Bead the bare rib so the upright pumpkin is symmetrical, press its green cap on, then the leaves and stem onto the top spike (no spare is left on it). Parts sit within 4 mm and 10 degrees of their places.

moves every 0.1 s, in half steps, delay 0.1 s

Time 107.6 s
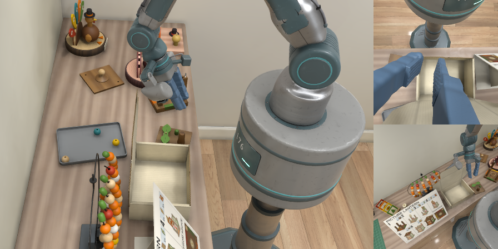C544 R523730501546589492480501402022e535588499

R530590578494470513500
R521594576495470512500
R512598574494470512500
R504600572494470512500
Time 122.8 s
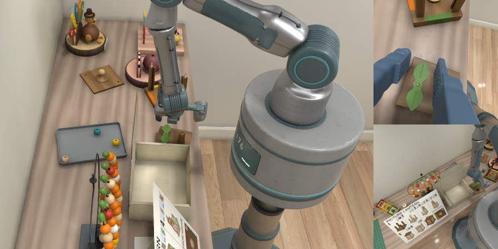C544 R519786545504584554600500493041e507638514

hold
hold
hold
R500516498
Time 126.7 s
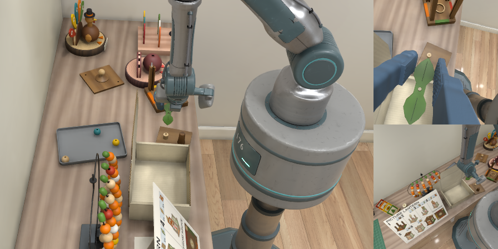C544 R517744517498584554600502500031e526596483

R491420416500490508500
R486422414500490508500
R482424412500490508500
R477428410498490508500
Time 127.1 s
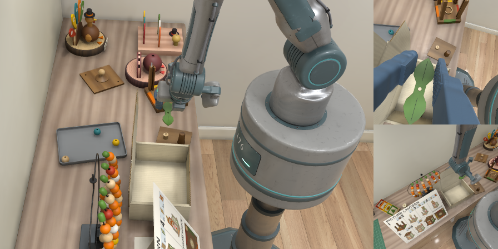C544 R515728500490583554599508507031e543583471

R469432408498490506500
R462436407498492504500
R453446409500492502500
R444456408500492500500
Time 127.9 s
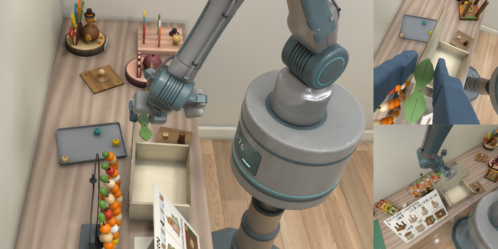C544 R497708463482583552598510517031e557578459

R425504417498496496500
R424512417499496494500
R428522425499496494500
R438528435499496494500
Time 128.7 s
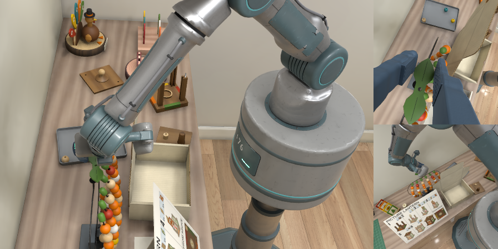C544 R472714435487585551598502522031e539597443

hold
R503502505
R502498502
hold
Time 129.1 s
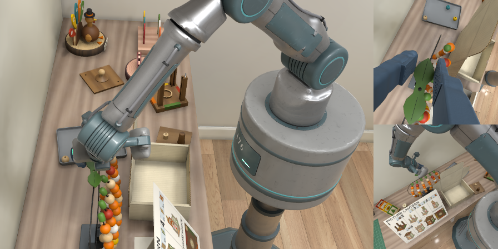C544 R471717434486585551597502522031e537599443

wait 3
R503498505
hold
R501496504
hold
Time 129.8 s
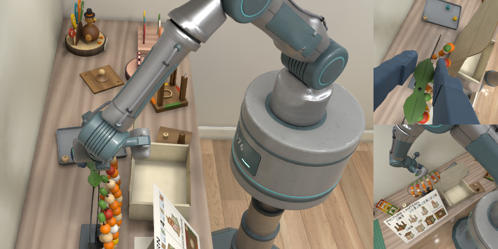C544 R471717434487585551597502522031e537599443

hold
hold
R500506502
R498514502
R498512502
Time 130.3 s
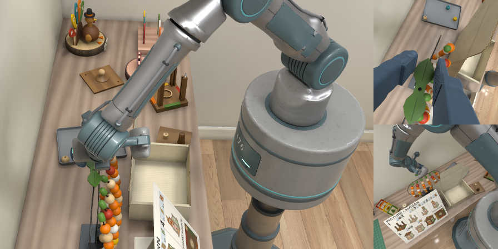C544 R471718434487585551597502522031e537599443

hold
hold
hold
hold
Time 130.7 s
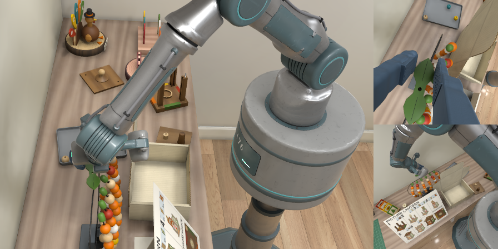C544 R470719434487585551598502522031e536600442

R502500502
R504504503
R504508503
R502512502
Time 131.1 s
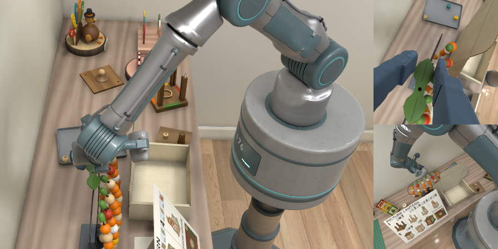C544 R471720434487585551597502522031e536600442

R502516502
R502520502
R504520503
hold
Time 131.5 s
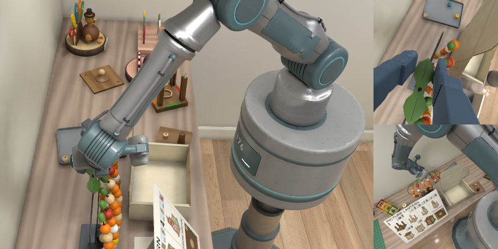C544 R470724434487585551597502522031e535602441

hold
hold
R502498502500500500510
R502498502500500500506
hold
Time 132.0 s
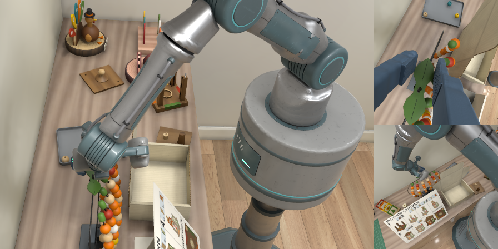C544 R471725434487585551598502522031e534603441

hold
hold
hold
R505472503
R511446506
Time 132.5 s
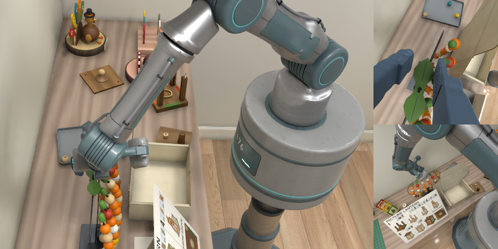C544 R471725434487585551598502522037e534603441

R532428521499500504500
R555430542501498506500
R575440560503498507500
R586454572503500507500
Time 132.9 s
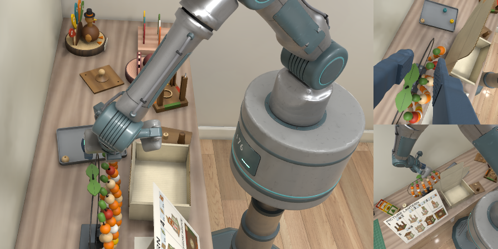C544 R478712440483585551597505523037e542593445

R591472579503500505500
R588486584503500505500
R588500589
R584510590504502503500
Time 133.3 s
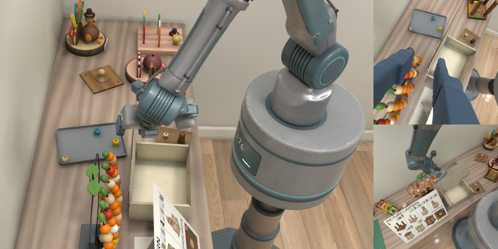C544 R495708455479583552597509524037e555580454

R577524592504502499500
R570538593
R558554593503502494500
R547566593503502492500
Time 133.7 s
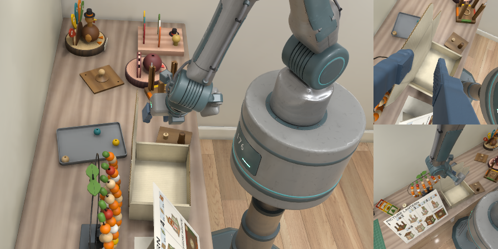C544 R510714473480582553597509524037e559576461

R533576591504502490500
R525580588504502491500
R520582585502502490500
R519584584502502490500
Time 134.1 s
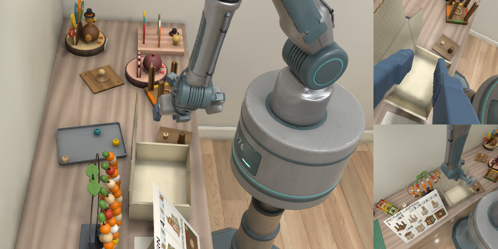C544 R515729491486582556597502522037e546583463

R518586584500502490500
R518588582500500492500
R521588581500500492500
R523586580500498494500
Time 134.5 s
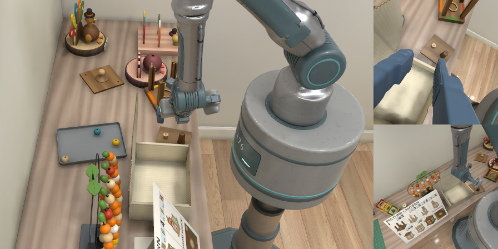C544 R518747508492583556598495522037e527597471

R524586579500498494500
R528586579499498496500
R530586576499498498500
R533584571498498501500
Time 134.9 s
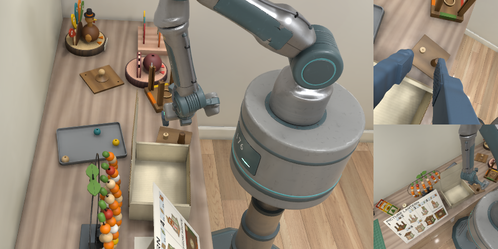C544 R523765524496583555597490522037e512616487

R535576555498496506500
R534564538500496508500
R522548517
R509534505
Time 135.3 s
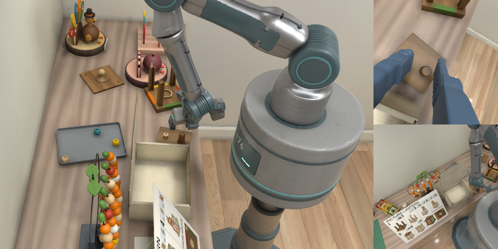C544 R530781535492584554597494525037e505638507

R502518499
hold
hold
hold
hold
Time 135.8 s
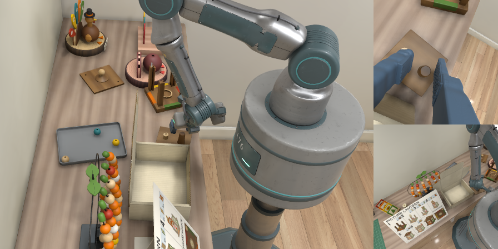C544 R530784535491584554597494525037e504641507

hold
R501498496
hold
hold
hold
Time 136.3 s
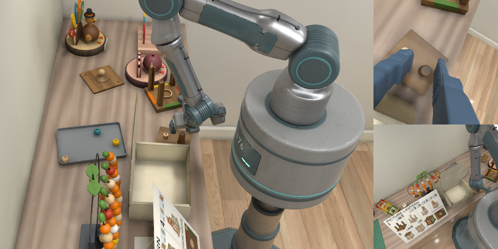C544 R529784534491584554597494525037e504641507

R502516499
R501534498
R501546498
R501542498
R504534499
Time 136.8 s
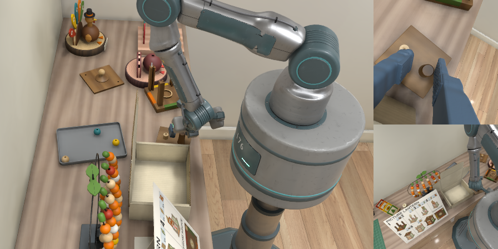C544 R529790534492584554597494525037e503648506

R504522499
R502510499
R501502498
hold
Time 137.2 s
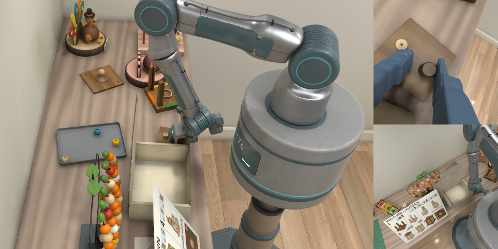C544 R529795534491584554597494525037e502654507

hold
R502498499500500500463
hold
hold
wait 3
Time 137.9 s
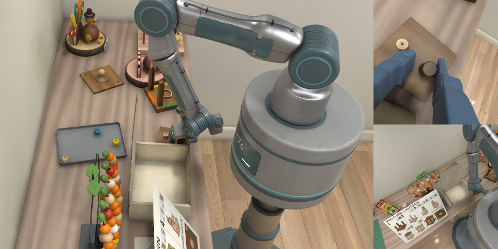C544 R529796534492584554597494525025e502654507

hold
hold
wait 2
R502470499
R501442498
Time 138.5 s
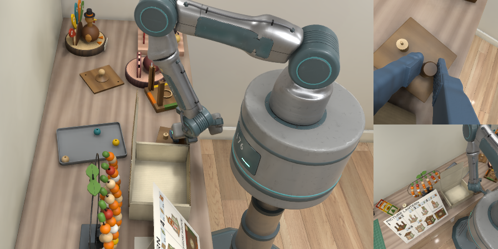C544 R529795534492584554597494525021e502654507

R488418490501502498500
R477410480501504496500
R470402462501506496500
R471400450503508497500
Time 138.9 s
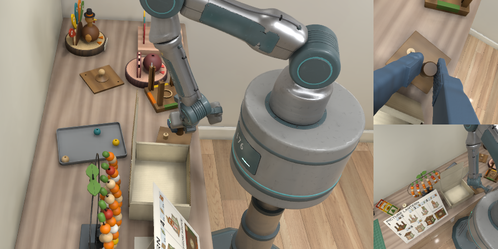C544 R526779532494584554597492523021e504638502

R474404440502510501500
R475406435501510502500
R477410430502508507500
R478410427502506509500
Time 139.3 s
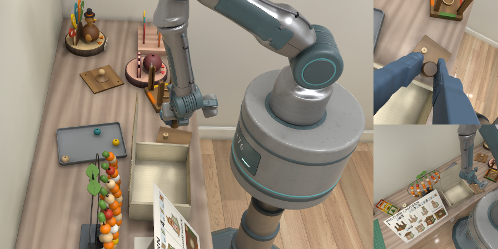C544 R520760519497583555598493517021e512615486

R479412426502506511500
R478412424502506511500
R480414424502506512500
R481416421500506512500
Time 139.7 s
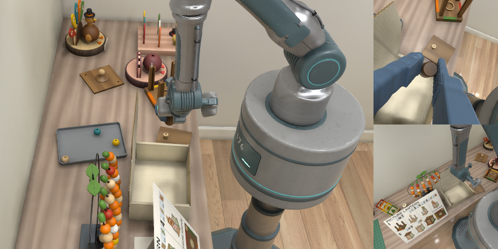C544 R516743504493582557599500513021e526598471

R481418421501506512500
R479418420501506512500
R479420419501508510500
R476420417502508508500
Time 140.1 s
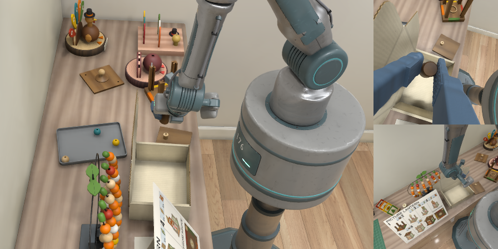C544 R512726488488581557599509509021e543585463

R472424418500510504500
R468430417500510502500
R462436414500512500500
R456444411500514498500
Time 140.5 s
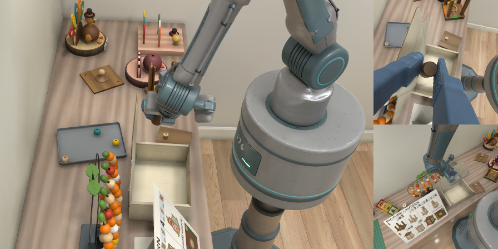C544 R507712471489581558599512502021e554579459

R448456410498514496500
R440468410497514494500
R434480411497512492500
R429490413495512491500
